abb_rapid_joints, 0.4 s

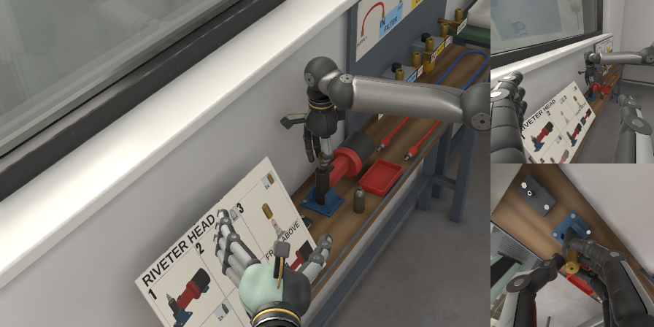R joints 26 1 -6 70 34 -97 22, 603 -255 154, 0 0 -100, 62 -78 1, 18, tips 0 -20 145, 23 6 147, 0 16 146, -23 9 146. L joints -19 57 29 105 -60 47 116, 465 334 484, 41 -91 -7, -90 -39 -21, 126, tips 0 76 145, 23 -74 147, 0 -74 147, -23 -74 147. Torso joints 925. Base. Camera 190 906 1127, 37 -69 -62, -91 -42 -8
T_ROB_R: MoveAbsJ [25.8,1.4,-6.0,70.3,34.1,-96.6,22.4], vmax, fine, tool0;
T_ROB_R: g_MoveTo 18.2;
T_ROB_R: Set_thumb [0.0,-19.7,144.8];
T_ROB_R: Set_index [23.0,6.3,146.7];
T_ROB_R: Set_middle [0.0,16.2,146.4];
T_ROB_R: Set_ring [-23.0,9.0,146.4];
T_ROB_L: MoveAbsJ [-19.2,56.8,28.9,104.5,-59.6,47.4,116.1], vmax, fine, tool0;
T_ROB_L: g_MoveTo 126.1;
T_ROB_L: Set_thumb [0.0,75.7,144.9];
T_ROB_L: Set_index [23.0,-74.1,146.5];
T_ROB_L: Set_middle [0.0,-74.1,146.5];
T_ROB_L: Set_ring [-23.0,-74.1,146.5];
Set_torso [924.9];
Set_base [0.0,0.0,0.0];

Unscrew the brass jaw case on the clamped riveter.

T_ROB_R: g_MoveTo 0.0;
T_ROB_R: Set_thumb [0.0,0.3,135.8];
T_ROB_R: Set_index [23.0,-4.4,141.7];
T_ROB_R: Set_middle [0.0,6.2,142.4];
T_ROB_R: Set_ring [-23.0,-1.2,141.4];
Set_base [0.0,-0.1,0.0];
